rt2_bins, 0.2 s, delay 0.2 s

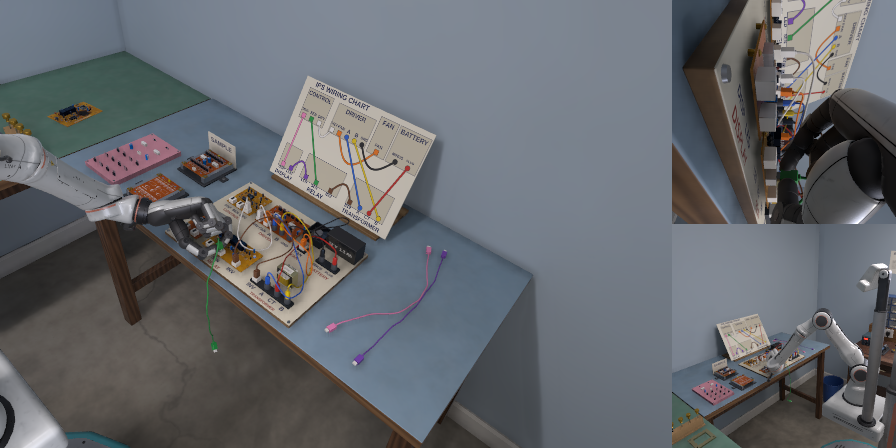R 659 7 857, 10 -85 -51, 96 -5 27, 0, tips 19 53 153, 26 81 156, 9 64 89, -15 61 79, -31 60 72. Base. Camera 135 -671 1719, 62 42 -66, 63 -77 11

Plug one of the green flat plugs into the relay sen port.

0 128 129 128 124 128 134 255 127 128 128 128 128 128 128 128 128 128 128 128 128 128 128 128 128 128
